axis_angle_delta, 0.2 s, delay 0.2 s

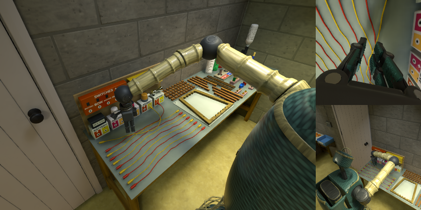R 692 213 93, -1 -2 -100, 93 -38 0, 20. Camera 99 458 762, 63 -46 -63, -59 -81 1

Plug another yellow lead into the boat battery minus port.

position: -2.3 9.7 -2.3; rotation: 0.02 0.00 1.00 21.4
